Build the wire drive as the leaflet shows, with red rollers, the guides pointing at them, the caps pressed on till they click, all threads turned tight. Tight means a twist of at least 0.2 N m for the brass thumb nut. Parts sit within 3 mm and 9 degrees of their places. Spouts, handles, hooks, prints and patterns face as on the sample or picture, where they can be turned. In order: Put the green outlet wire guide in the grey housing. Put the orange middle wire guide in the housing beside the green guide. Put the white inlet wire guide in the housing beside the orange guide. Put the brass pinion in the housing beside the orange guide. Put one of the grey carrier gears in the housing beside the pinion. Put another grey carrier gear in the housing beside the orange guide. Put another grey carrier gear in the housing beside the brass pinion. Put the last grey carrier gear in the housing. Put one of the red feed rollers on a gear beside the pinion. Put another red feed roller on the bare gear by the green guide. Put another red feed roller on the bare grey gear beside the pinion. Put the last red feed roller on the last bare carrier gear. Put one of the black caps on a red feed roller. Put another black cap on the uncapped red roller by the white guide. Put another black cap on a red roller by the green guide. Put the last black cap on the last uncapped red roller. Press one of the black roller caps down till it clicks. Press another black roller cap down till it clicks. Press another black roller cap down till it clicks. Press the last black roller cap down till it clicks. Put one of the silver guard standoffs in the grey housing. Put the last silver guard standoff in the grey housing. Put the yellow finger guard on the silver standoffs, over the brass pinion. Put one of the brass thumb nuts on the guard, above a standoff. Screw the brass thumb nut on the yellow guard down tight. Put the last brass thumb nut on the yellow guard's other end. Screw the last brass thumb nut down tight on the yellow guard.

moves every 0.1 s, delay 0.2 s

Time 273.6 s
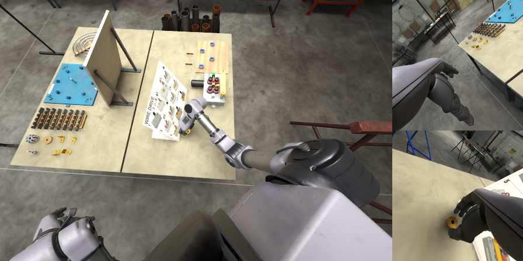C572 R486703316501600500424500435038t515520624i523573625m505573625r489540566l473537559e545649268 L388639213500600500598500482096t515512623i526395624m505394625r484394622l460398603e443641152

R500507501
R500504500
R500501500
hold
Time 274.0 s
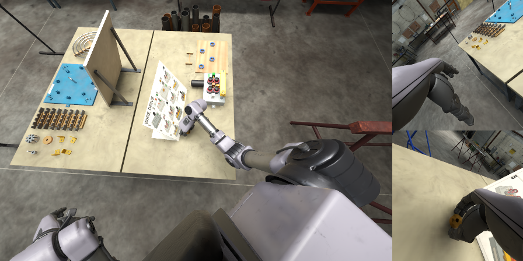C572 R486707316501600500424501435038t515520624i523573625m505573625r489540566l473537559e545648269 L388639213500600500598500482096t515512623i526395624m505394625r484394622l460398603e443641152

hold
Rt500503500i500497500m500497500
Rt500505500i500496500m500496500
Ri500496500m500496500
Rt500504500i500496500m500496500
Rt500504500i500496500m500496500
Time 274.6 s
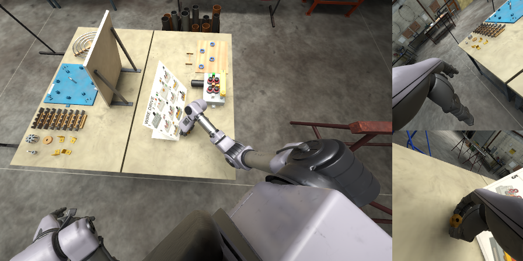C572 R486707316501600500424501435029t515525624i522569625m505569625r489540566l473537559e545649269 L388639213500600500598500482096t515512623i526395624m505394625r484394622l460398603e443641152

Rt500504500i500496500m500496500
Rt500501500i500499500m500501500
Rt501514496i500494498m500495498r500500498l500500499
Rt503527491i499488496m500489495r500500497l500500497
Rt504534486i499483494m500484493r500500497
R500495500t504532487r500500497l500500497
